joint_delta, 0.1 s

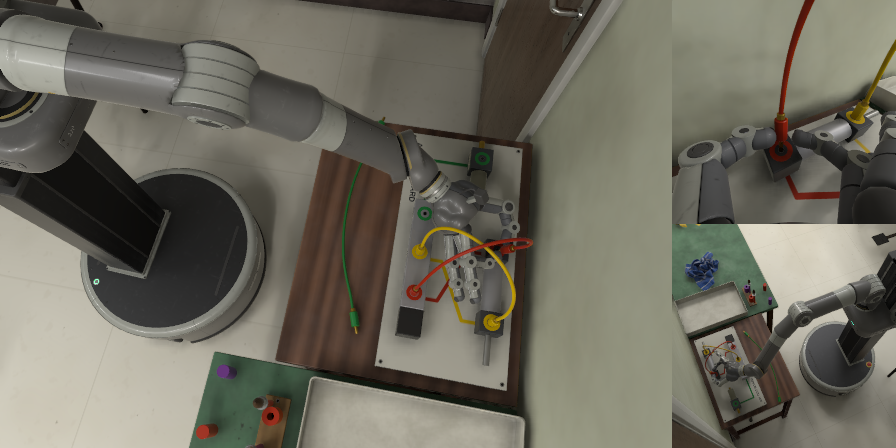R joints 1 84 19 60 57 -56 65, 943 4 76, 84 -38 -38, -42 -91 -2, 19, tips 0 -22 157, 30 123 159, 0 20 160, -30 122 159. Torso joints 873. Camera 714 -340 1008, -11 33 -94, 97 23 -3

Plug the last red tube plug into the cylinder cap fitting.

R503493504500511517481502t500499500i500501499m500501501r500502498
